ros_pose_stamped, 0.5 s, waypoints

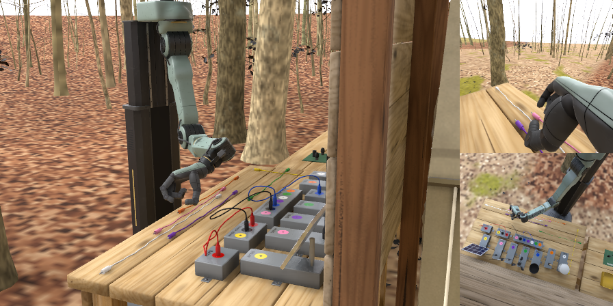R 555 -399 92, 32 -51 -80, -67 -72 19, 19, tips 22 30 129, 22 84 131, 8 53 89, -13 48 80. Base. Camera 1784 -1373 625, -69 69 -23, 71 71 -2
pose: {position: {x: 0.5553, y: -0.3993, z: 0.0919}, orientation: {x: 0.893, y: -0.320, z: 0.248, w: 0.196}}
gripper: {position: 0.0194}
thumb: {thumb_x: 0.0222, thumb_y: 0.0296, thumb_z: 0.1289}
index: {index_x: 0.0225, index_y: 0.0838, index_z: 0.1306}
middle: {middle_x: 0.0082, middle_y: 0.0525, middle_z: 0.0892}
ring: {ring_x: -0.0134, ring_y: 0.0481, ring_z: 0.0801}
base: {forward: 0.0000, left: 0.0000, turn_left: 0.000}

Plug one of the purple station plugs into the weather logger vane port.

pose: {position: {x: 0.5498, y: -0.4175, z: 0.0536}, orientation: {x: 0.863, y: -0.405, z: 0.254, w: 0.167}}
gripper: {position: 0.0185}
thumb: {thumb_x: 0.0221, thumb_y: 0.0298, thumb_z: 0.1289}
index: {index_x: 0.0226, index_y: 0.0812, index_z: 0.1301}
middle: {middle_x: 0.0072, middle_y: 0.0525, middle_z: 0.0890}
ring: {ring_x: -0.0134, ring_y: 0.0481, ring_z: 0.0797}
